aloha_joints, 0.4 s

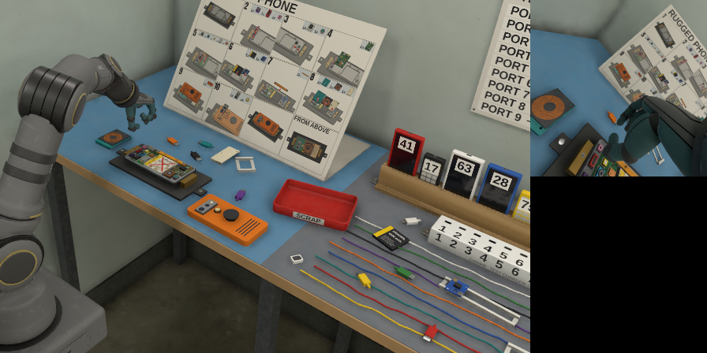R joints 10 25 43 95 -55 40 60, 554 185 77, 5 0 -100, 100 0 5, 8, tips 15 25 91, 15 54 92, 5 37 62. Torso joints 405. Base. Camera -313 -739 804, 69 45 -56, 58 -81 7
[0.173, 0.432, 0.742, 1.661, -0.960, 0.693, 1.053, 0.10, 0.015, 0.025, 0.091, 0.015, 0.054, 0.092, 0.005, 0.037, 0.062, 0.405, 0.000, 0.000, 0.000]

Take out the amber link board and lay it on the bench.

[0.286, 0.380, 0.687, 1.810, -0.972, 0.514, 1.028, 0.09, 0.014, 0.023, 0.089, 0.015, 0.051, 0.091, 0.005, 0.037, 0.062, 0.405, 0.000, 0.000, 0.000]
